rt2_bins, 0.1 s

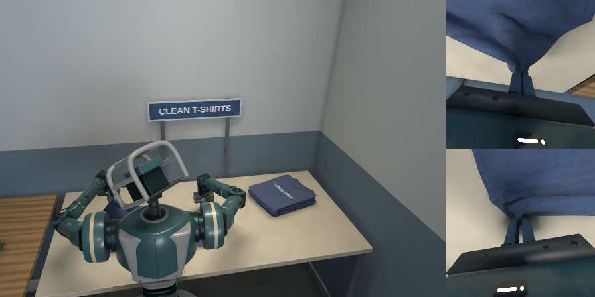R 584 -262 817, 1 0 -100, -3 100 0, 8. L 628 236 915, 39 -2 -92, 4 100 -1, 2. Base. Camera -985 -22 2045, 87 -19 -46, -19 -98 3

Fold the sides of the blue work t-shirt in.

0 128 128 130 128 128 128 236 129 128 128 128 128 128 253 128 128 128
